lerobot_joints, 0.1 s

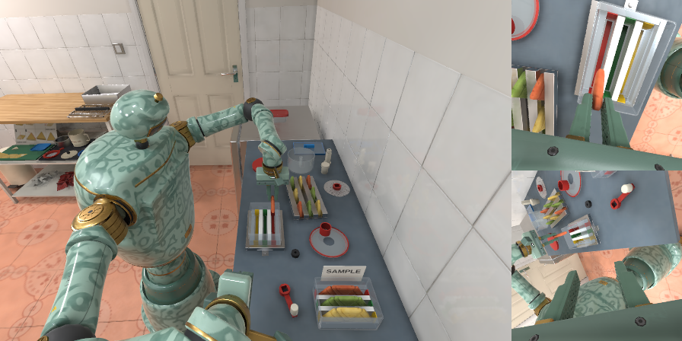R joints 106 65 -69 76 -95 130 -20, 483 -349 307, -3 71 -71, 0 -71 -71, 46. L joints 114 30 -99 103 -110 104 -40, 471 105 144, 1 0 -100, -98 -18 -1, 14. Torso joints 296. Base. Camera 574 -596 790, -18 78 -59, 98 20 -4
{"right_j1.pos": 105.9, "right_j2.pos": 65.1, "right_j3.pos": -69.0, "right_j4.pos": 75.9, "right_j5.pos": -94.9, "right_j6.pos": 130.0, "right_j7.pos": -20.4, "right_grip.pos": 42, "left_j1.pos": 114.2, "left_j2.pos": 29.7, "left_j3.pos": -98.6, "left_j4.pos": 103.0, "left_j5.pos": -110.1, "left_j6.pos": 103.6, "left_j7.pos": -40.4, "left_grip.pos": 12, "t1.pos": 295.8, "forward.pos": 0.0, "left.pos": 0.0, "turn_left.pos": 0.0}

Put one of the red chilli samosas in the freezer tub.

{"right_j1.pos": 105.9, "right_j2.pos": 65.1, "right_j3.pos": -68.9, "right_j4.pos": 75.9, "right_j5.pos": -94.9, "right_j6.pos": 129.9, "right_j7.pos": -20.4, "right_grip.pos": 42, "left_j1.pos": 114.3, "left_j2.pos": 29.6, "left_j3.pos": -98.7, "left_j4.pos": 103.0, "left_j5.pos": -110.1, "left_j6.pos": 103.6, "left_j7.pos": -40.8, "left_grip.pos": 10, "t1.pos": 295.8, "forward.pos": 0.0, "left.pos": -0.1, "turn_left.pos": 0.0}
